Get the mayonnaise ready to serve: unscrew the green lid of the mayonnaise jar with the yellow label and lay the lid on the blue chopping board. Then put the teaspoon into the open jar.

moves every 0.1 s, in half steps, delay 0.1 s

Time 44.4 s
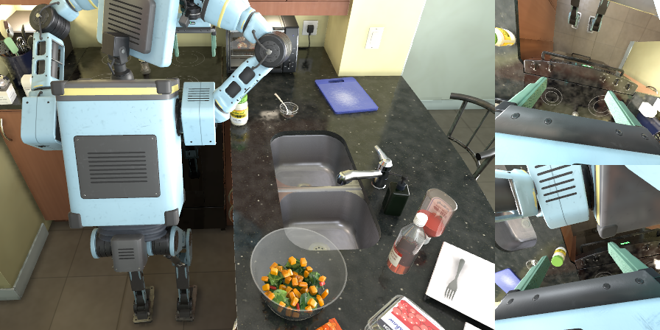C541 R462646548500600499400500495110e523626517 L401650590499600501400499495110e336631573

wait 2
R501500504498502504500
R504502512496502508500
R508504521493504515500e520520525
R509506530491508519500e527530535
R512510538487510524500e533538540
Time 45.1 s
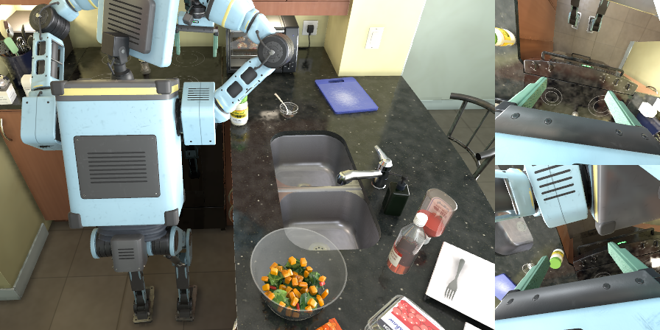C541 R463647551492600496400492497110e525628520 L401649590499600501400499495110e336631573

R517514544485512528500e537548542
R520516552483516532500e542558541
R523522557478522535500e543568540
R530530562475526537500e544580538
R536538565472528537500e545590532
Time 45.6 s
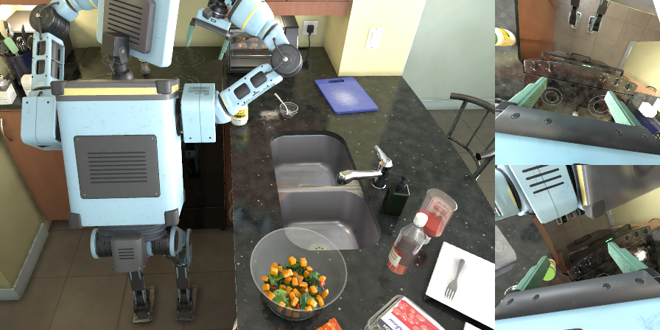C541 R468652565462591483408465517110e536642531 L401649590499600501400499495110e336631573

R540546567469532539500e542598521
R546554565466538539500e539602507
R552564563465540537500e534606493
R557572560464542536500e528602480
R562582552460546533500e523602467
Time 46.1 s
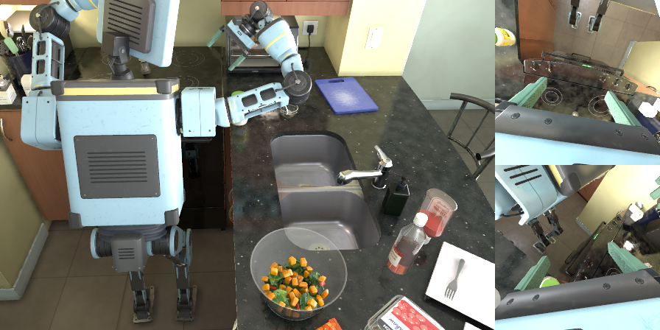C541 R480667582427565478437448558110e546668535 L401650590499600501400499495110e336631573

R565588542459546529500e516596457
R568592533460546526500e512586447
R568594523460546523500e505576438
R567594511462544519500e500562434
R564588501464540516500e495552435
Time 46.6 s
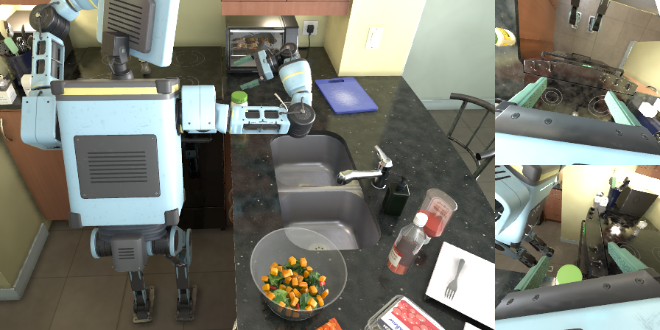C541 R498691591407537496483467593110e550692523 L401650590499600500400499495110e336631573

R559580493468536513500e493538439
R552572487471532511500e492526440
R544562486476528507500e491520450
R536550484482522506500e490516455
R527538486486516505500e492512469
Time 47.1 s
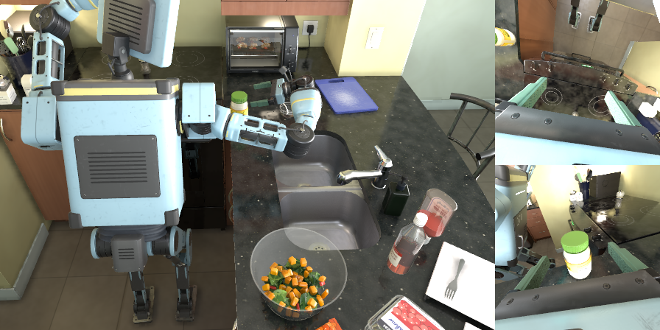C541 R513711588405528516515494599110e548702506 L401649590499600500400499495110e336631573

R517522493490512503500e495506479
R508512497
hold
hold
hold
R496506501500500500490
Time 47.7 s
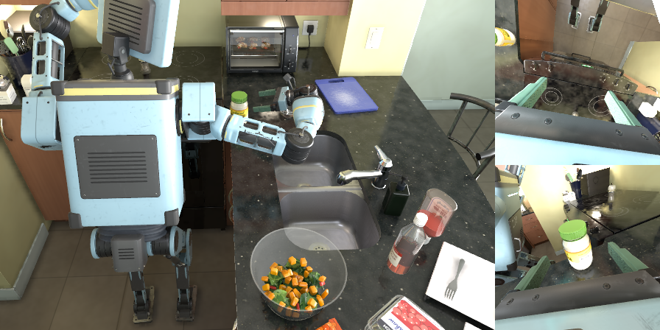C541 R516715587406528521522500598110e547704501 L401649590499600500400499495110e336631573

R487514502
R475528503
R462540505
R451544508
R445540509
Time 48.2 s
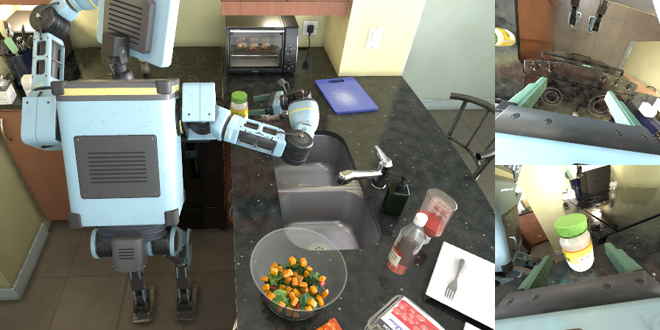C541 R509722588406528521522500598100e547705501 L401649590499600501400499495110e336631573

R445530509e502496506
R450520509
R463514507
R476508505
hold
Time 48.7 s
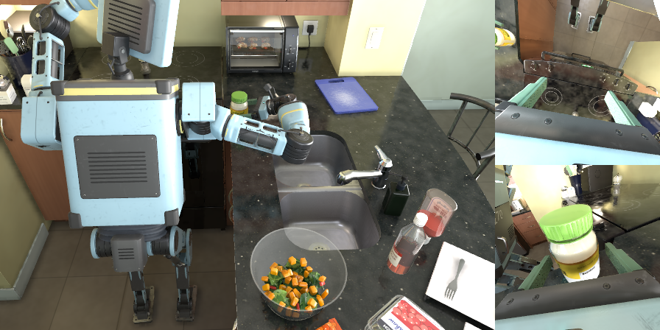C541 R497729590406528521522500598100e547705502 L401649590499600501400499495110e336631573

R497500500
hold
hold
R500500500500500500460 L503504500500502500482
R500500500500500500460 L505508504500506500500
R500500500500500500460 L511514505500514500500
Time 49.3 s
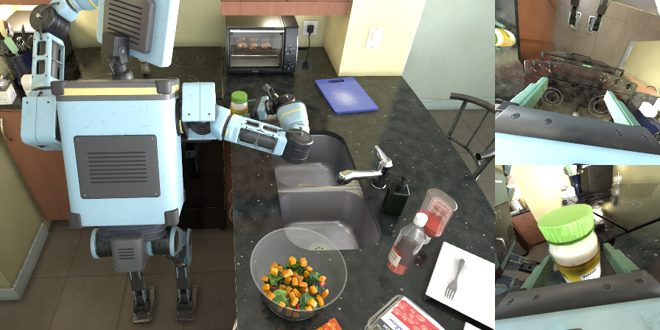C541 R496729590406528521522500598087e547705502 L401650590499600501400499496100e336632573

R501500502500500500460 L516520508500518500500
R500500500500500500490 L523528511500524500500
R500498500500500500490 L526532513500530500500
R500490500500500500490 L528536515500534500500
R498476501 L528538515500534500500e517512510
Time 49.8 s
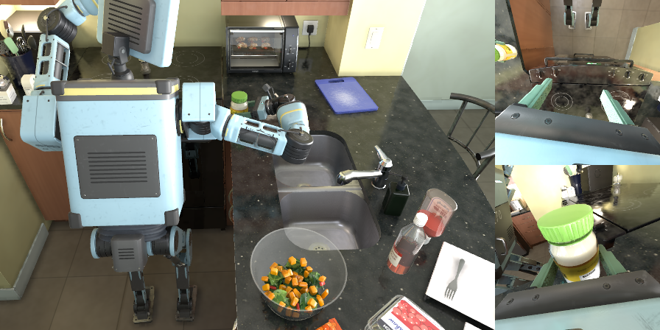C541 R496729590406528521522500598071e547705502 L407657593499600500402499518092e340636577

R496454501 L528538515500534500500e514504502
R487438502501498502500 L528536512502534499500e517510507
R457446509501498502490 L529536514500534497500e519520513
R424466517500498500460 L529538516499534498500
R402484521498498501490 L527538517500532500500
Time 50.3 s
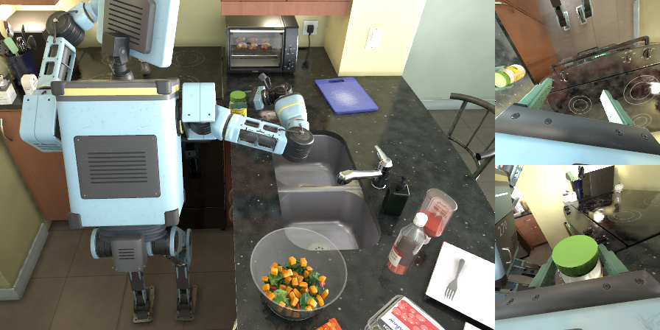C541 R490717592406528520521500598075e548704504 L415667597500600500412500548092e344639580

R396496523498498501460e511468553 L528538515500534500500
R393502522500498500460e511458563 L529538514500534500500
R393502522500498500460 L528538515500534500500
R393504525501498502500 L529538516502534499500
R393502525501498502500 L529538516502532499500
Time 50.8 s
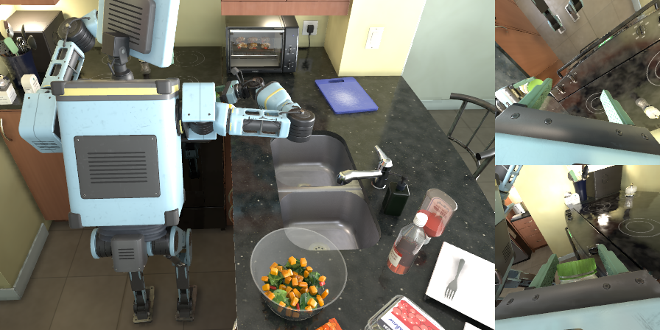C541 R461715598405528518518500598075e550695519 L422677601500600500432500573092e351646583

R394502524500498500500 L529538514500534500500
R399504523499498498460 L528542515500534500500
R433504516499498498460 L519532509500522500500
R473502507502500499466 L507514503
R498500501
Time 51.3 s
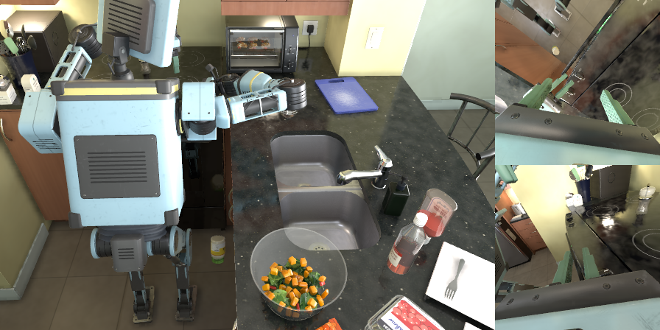C541 R438716603405528515516501599013e546680545 L428687604499600500453500588092e358653586

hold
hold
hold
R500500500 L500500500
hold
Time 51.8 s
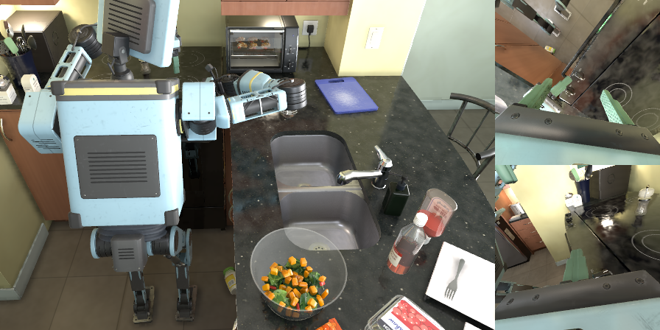C541 R438716603405528516516500599000e546680546 L429687604500600500453500588092e357653586

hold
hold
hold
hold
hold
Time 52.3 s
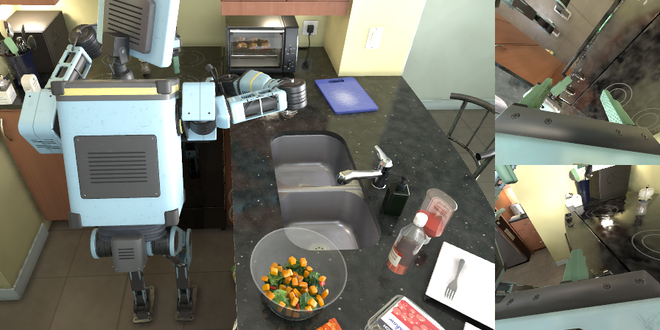C541 R438716603405528516516500599000e546680545 L429687604500600500453500588092e357653586

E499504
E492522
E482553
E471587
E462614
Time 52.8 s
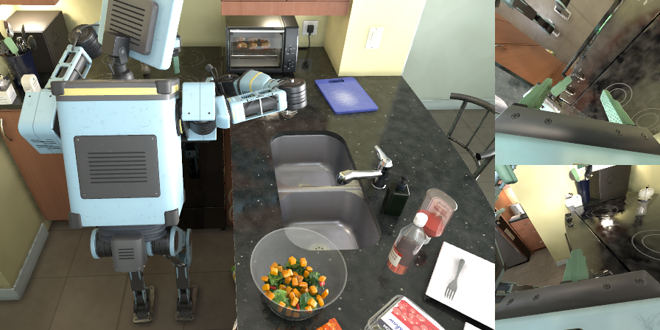C541 R438715603405528516516500599000e546680545 L429686604500600500453500588092e357653586

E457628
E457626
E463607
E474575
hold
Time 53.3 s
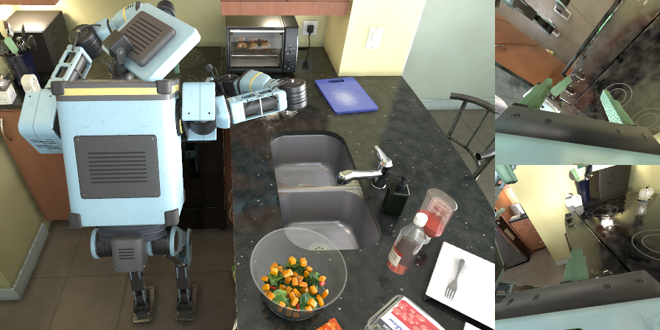C541 R438715603405528516516500599000e546680545 L429687604500600500453500588092e357653586

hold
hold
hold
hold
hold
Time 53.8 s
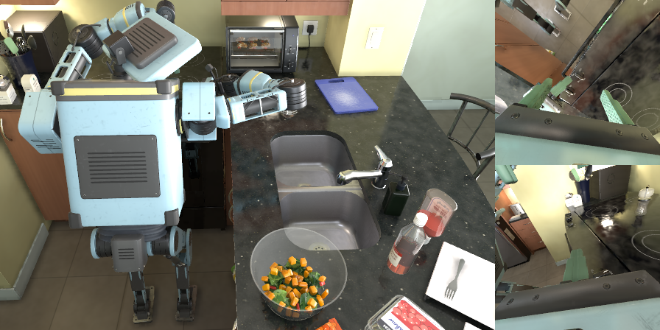C541 R438715603405528516516500599000e546680545 L429686604500600500453500588092e357653586

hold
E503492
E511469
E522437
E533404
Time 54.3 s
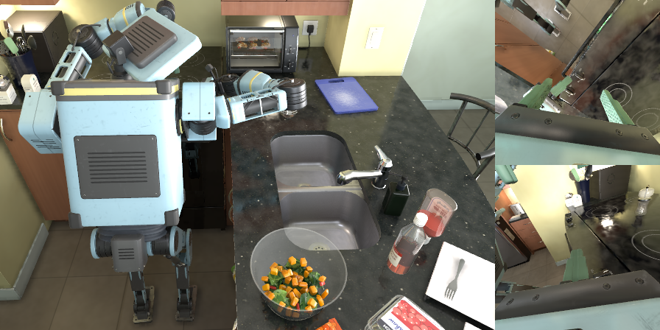C541 R438715603405528516516500599000e546680545 L429686604500600500453500588092e357653586

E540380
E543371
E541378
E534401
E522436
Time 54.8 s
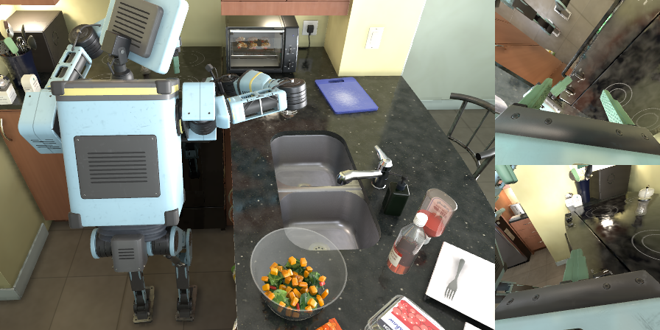C541 R438715603405528516516500599000e546680545 L429686604500600500453500588092e357653586

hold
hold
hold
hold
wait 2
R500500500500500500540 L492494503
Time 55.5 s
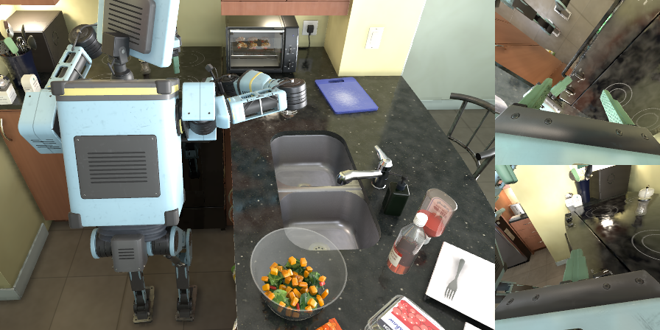C541 R438715603405528516516500599000e546680545 L429686604500600500453500588092e357653586

R500500500500500500540 L483484504504498499500
R500500500500500500540 L467470509507496500500
R500500500500500500540 L452458515510496500500
R500500500500500500540 L436444521514494500500
R500500500500500500540 L426434523517492500500
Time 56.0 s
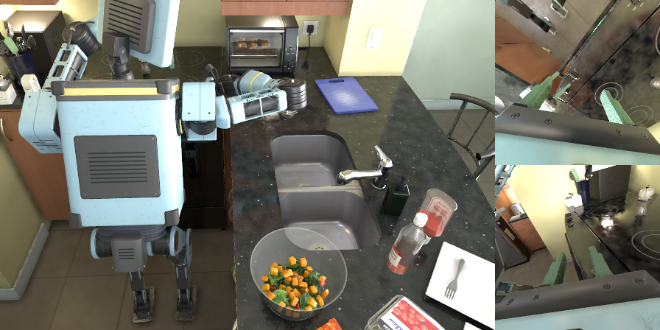C541 R438715603405528516516500599051e546680545 L422681606500600505451496587092e351650585

R499500498500500500540 L421430524517492500500
R499500498500500500530 L424432524517492500500
L432440521514492500500
L444450518512494499500
L462466512508496501500
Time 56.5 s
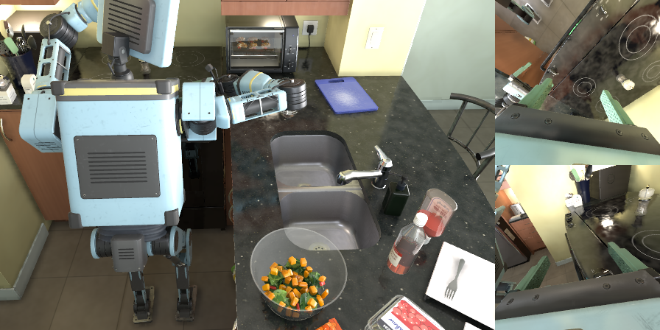C541 R438715603405527516516500599110e546680545 L402663612500598520445483582092e336642581

L477478506
R501500502 L491490504501498502500
L497498502
hold
hold
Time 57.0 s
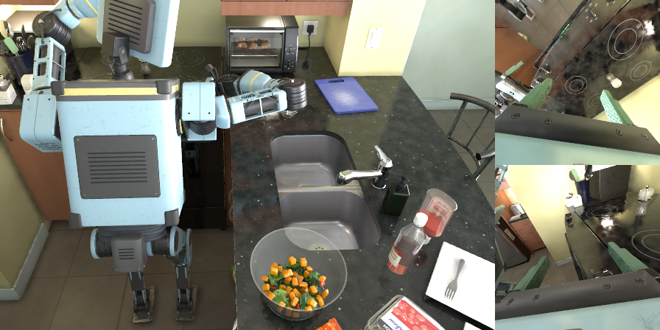C541 R438716603405527516516500599110e546680545 L396658614498597524443479579092e333640580

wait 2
R500502503500502497500
R499506508499504496500
R498508511499506496500e499500506
R499510516500510493500e501508504
R498508518500512493500e501502502
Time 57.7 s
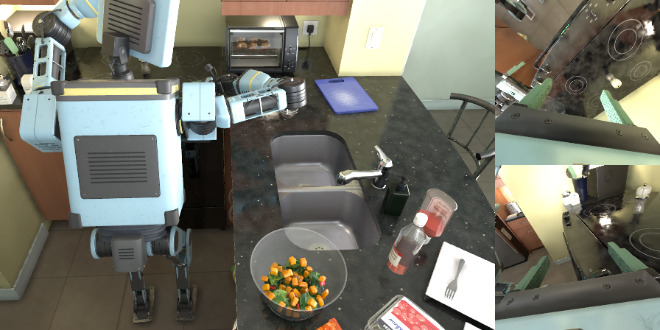C541 R438717605406530518519500598110e545680546 L396658614498597524443479579092e333640580

R499504523501516494500e497500507
R497500527505518497500e497502507
R494494529506518498500e497502510 Le497494495
R494486529507518503500e497502510
R491476529507518507500e497500510
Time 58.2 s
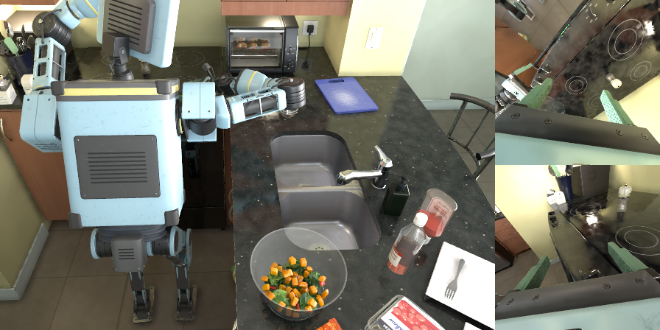C541 R437717611412534532533496594110e545681548 L396658614498597524443480579092e332640579

R489468525509516513500e495502511
R485458520510512517500e497504510
R482450516512510521500e495506511
R479446505512506524500e497506510
R478442496511500526500e496504508
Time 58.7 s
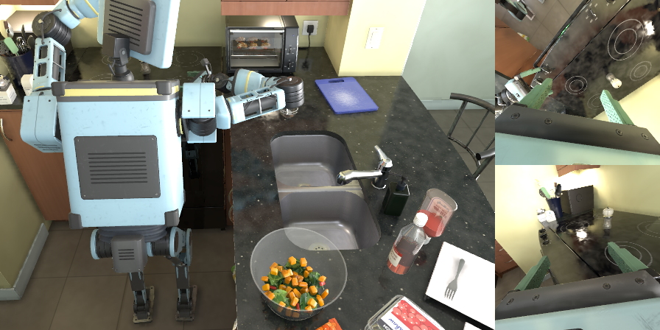C541 R434708618413519546546493589110e544681551 L396658614498597524443480579092e333640579

R476444487509496526500
R476446480509492526500
R480448475507490524500
R483456473506488523500
R483460473506486518500
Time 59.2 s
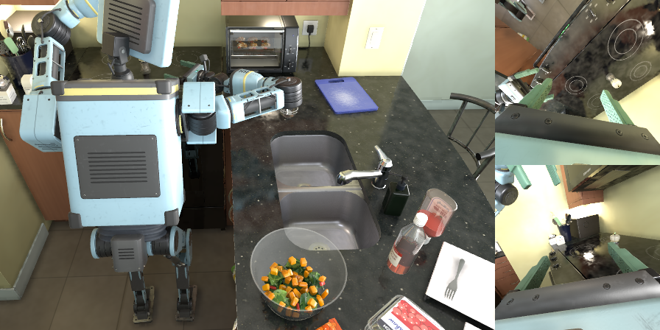C541 R428693614410495544544496590110e543683553 L396658614498597524443479579092e332639579

R486468473505488514500
R489476478504490512500
R493484483503492508500
R497492492501496504500e498508501
hold
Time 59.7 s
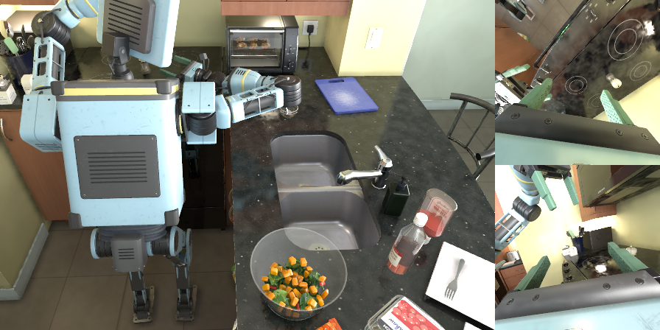C541 R424685608408482534535497594110e542682554 L396658614498597524443479579092e332639579

R500500500
hold
hold
R502500503
R505500507497502502500
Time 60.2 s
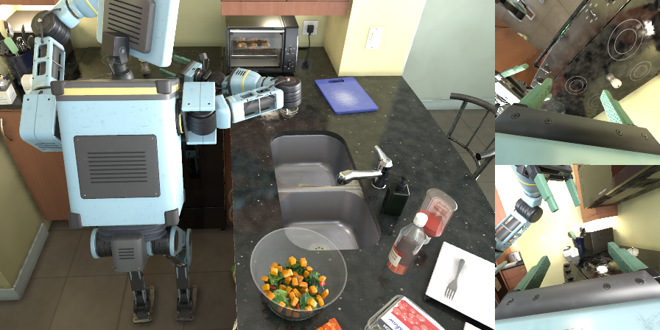C541 R424685608408481534535498594110e542683554 L396658614498597524443479579092e332639579

R506502513492506503500e502494499
R511504519490510503500e499492498
R514506527487512502500e503488498
R519510533485514503500e502488499
R521512537486516500500
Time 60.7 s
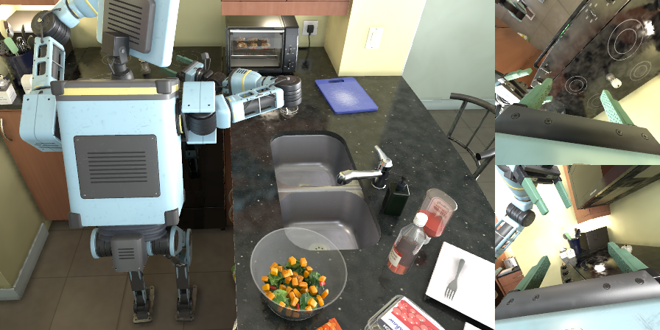C541 R427686612411482541541505591110e542682554 L396658614498597524443479579092e332639579

R522512538486516500500
R524518537486516498500
R527520537487518495500
R531522540487518492500
R535524539489518491500
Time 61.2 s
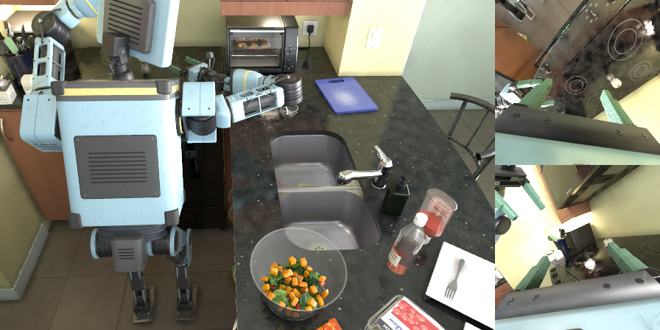C541 R433690622418489556554516583110e543680553 L396658614498597524443479579092e332639579

R541526537490518490500
R544526535491520487500
R549526531492522486500
R556526527492522486500
R563526519495522486500
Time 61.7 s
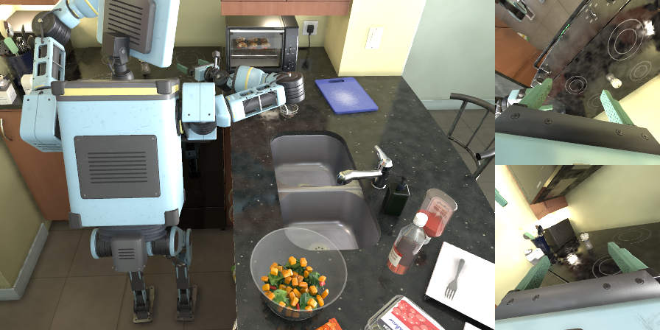C541 R444696631428503570569517570110e544676549 L396658614498597524443479579092e332639579

R567524511496524488500
R567520501499524491500
R569518493501522494500e519540444
R567518484503518498500e523580429
R565520478507514503500e517612417
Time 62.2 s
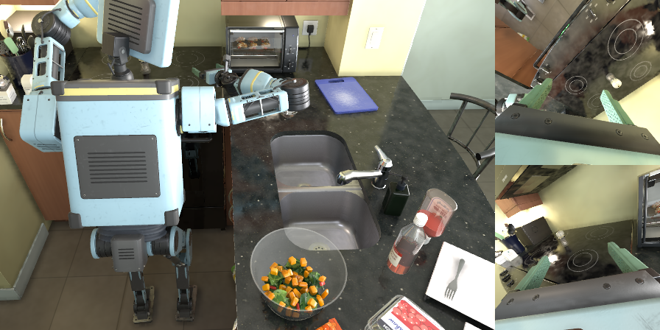C541 R461702633445510583583512554110e548679538 L396658614498597524443480579092e332639579

R555520473512508506500e506620415
R539520472515502507500e494606423
R517516478512496504500e490576448
R499512488508494501500
R492506496506496501500
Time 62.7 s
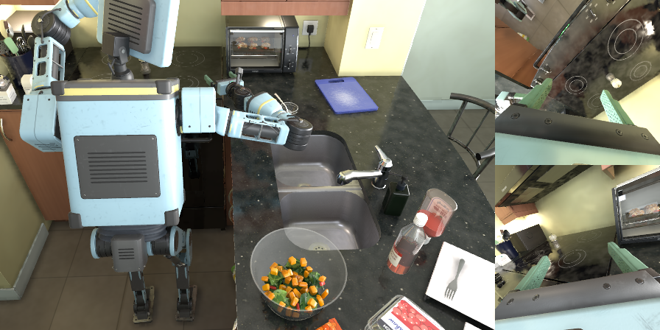C541 R474707626449500586586510550110e548706518 L396658614498597524443479579092e332639579

R492502499503498500500
R494500499
hold
hold
R494500499500498500500
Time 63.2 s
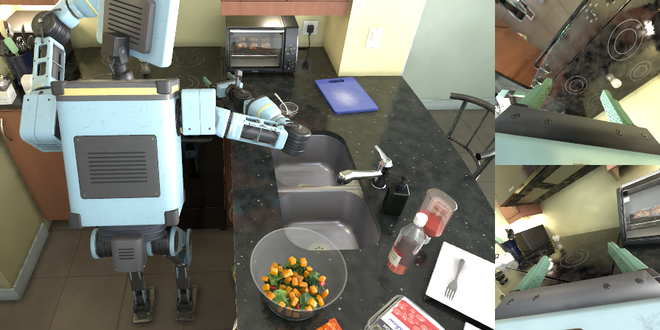C541 R472708626448497585585509552110e548709518 L396658614498597524443479579092e332639579

R486500498501496502500
R476500497503494500500
R468502496504492499500
R457500494506490498500
R445500492506488498500
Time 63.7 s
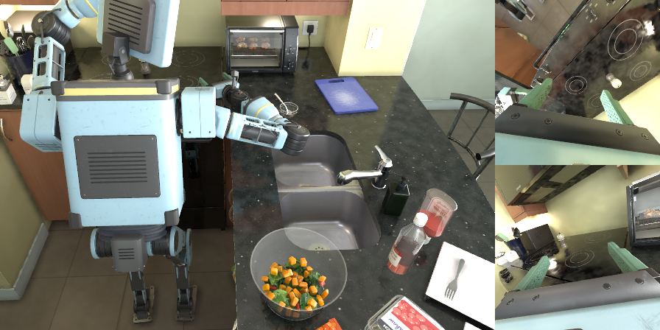C541 R466708625443495582582508557110e547711520 L396658614498597524443479579092e332639579

R441502493506486498500
R440502491506484498500
R441502490505484497500
R440504488505484494500
R439504487505484494500
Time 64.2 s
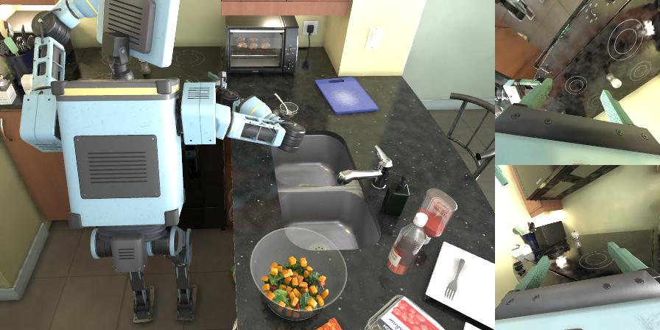C541 R450709623432492573573503568110e545716530 L396658614498597524443479579092e332639579

R437506484505482494500
R437508481504482492500
R436508479506482491500
R431510475506480491500
R429514472505480489500
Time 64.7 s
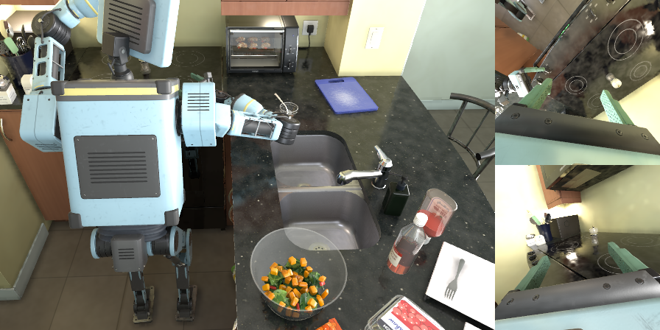C541 R432710618421493561561494579110e542717542 L396658614498597524443479579092e332639579

R425516467506478488500
R421520461506478488500
R417528456508476487500
R415532450507474485500
R416536444507474485500
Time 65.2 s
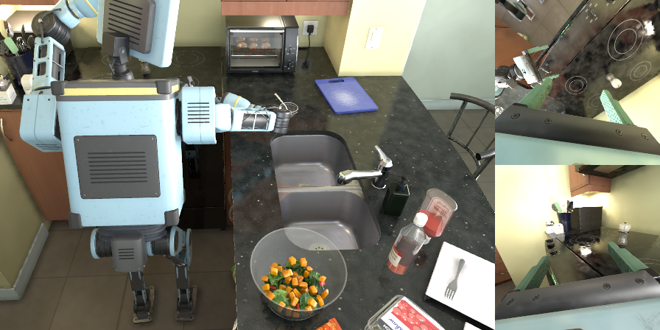C541 R410716607409499542542482589110e535717557 L396658614498597524443479579092e332639579

R417538441508476487500
R418538443508478487500
R419536445507478485500
R419538445506478484500
R419542445507478483500
